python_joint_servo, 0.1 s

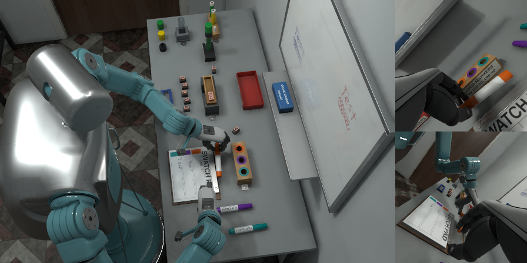R joints 35 49 -32 119 90 -60 -41, 422 -122 109, 5 32 -95, 16 93 32, 34, tips 15 23 124, 21 71 125, 4 71 125. L joints 38 22 -52 121 -1 -92 54, 492 86 58, 14 1 -99, -99 3 -14, 12, tips 15 -32 124, 22 -58 126, 4 -60 125. Torso joints 227. Base. Camera 375 -581 1326, 4 51 -86, 99 -12 -3
right.servo_j([0.613, 0.849, -0.563, 2.073, 1.570, -1.056, -0.712])
right.gripper.move(0.034)
right.move_thumb(0.015, 0.023, 0.124)
right.move_index(0.021, 0.071, 0.125)
right.move_middle(0.004, 0.071, 0.125)
left.servo_j([0.669, 0.384, -0.909, 2.107, -0.025, -1.604, 0.935])
left.gripper.move(0.012)
left.move_thumb(0.015, -0.032, 0.124)
left.move_index(0.022, -0.058, 0.126)
left.move_middle(0.004, -0.060, 0.125)
torso.move(0.227)
base.move(0.000, 0.000, 0.000)

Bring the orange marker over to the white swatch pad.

right.servo_j([0.612, 0.848, -0.564, 2.072, 1.570, -1.056, -0.713])
right.move_thumb(0.015, 0.021, 0.124)
left.servo_j([0.678, 0.436, -0.918, 2.135, 0.078, -1.509, 0.837])
left.gripper.move(0.000)
left.move_thumb(0.017, -0.047, 0.119)
left.move_index(0.020, -0.048, 0.122)
left.move_middle(0.004, -0.055, 0.124)
